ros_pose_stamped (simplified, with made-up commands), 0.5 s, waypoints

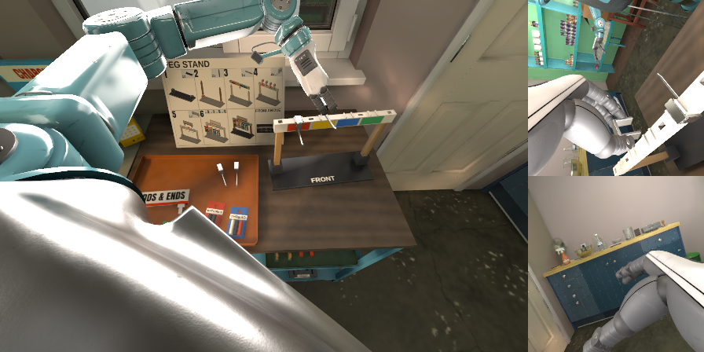R 232 -493 100, 93 16 -34, 25 -93 25, 96, tips 15 -12 123, 21 106 124, 4 106 125. L 536 195 288, 47 -32 -82, 58 81 2, 24, tips 15 -24 125, 22 -63 126, 4 -63 125. Base. Head 38 55. Camera 107 44 606, 45 35 -82, 62 -79 0
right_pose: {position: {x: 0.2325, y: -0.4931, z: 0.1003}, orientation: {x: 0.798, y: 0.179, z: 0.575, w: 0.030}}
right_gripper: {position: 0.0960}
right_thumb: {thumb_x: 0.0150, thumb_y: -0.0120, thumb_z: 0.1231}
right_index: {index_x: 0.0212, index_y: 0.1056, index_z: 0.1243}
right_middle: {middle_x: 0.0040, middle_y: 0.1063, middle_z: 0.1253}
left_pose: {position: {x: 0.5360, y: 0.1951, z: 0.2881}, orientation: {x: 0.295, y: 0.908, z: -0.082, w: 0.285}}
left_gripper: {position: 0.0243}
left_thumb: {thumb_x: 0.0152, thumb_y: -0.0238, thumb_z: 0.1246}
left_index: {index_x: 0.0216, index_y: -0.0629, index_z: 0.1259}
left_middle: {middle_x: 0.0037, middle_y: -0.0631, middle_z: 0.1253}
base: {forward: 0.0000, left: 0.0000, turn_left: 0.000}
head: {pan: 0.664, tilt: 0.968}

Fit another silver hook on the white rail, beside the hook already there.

right_pose: {position: {x: 0.2323, y: -0.4931, z: 0.1004}, orientation: {x: 0.798, y: 0.179, z: 0.575, w: 0.030}}
left_pose: {position: {x: 0.5564, y: 0.1939, z: 0.2708}, orientation: {x: 0.367, y: 0.870, z: -0.125, w: 0.304}}
left_gripper: {position: 0.0098}
left_thumb: {thumb_x: 0.0169, thumb_y: -0.0419, thumb_z: 0.1197}
left_index: {index_x: 0.0202, index_y: -0.0522, index_z: 0.1219}
left_middle: {middle_x: 0.0041, middle_y: -0.0555, middle_z: 0.1224}
head: {pan: 0.662, tilt: 0.967}
